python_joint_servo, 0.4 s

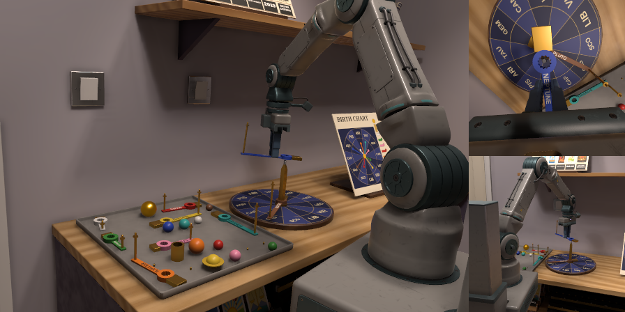R joints 27 29 2 96 -1 55 -77, 536 -225 179, 0 1 -100, -80 61 0, 12. Torso joints 507. Base. Camera -127 722 423, 64 -74 -22, -75 -66 6
arm.servo_j([0.469, 0.508, 0.034, 1.669, -0.013, 0.965, -1.352])
arm.gripper.move(0.012)
torso.move(0.507)
base.move(0.000, 0.000, 0.000)

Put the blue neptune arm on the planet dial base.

arm.servo_j([0.465, 0.524, 0.035, 1.678, -0.016, 0.942, -1.350])
arm.gripper.move(0.000)
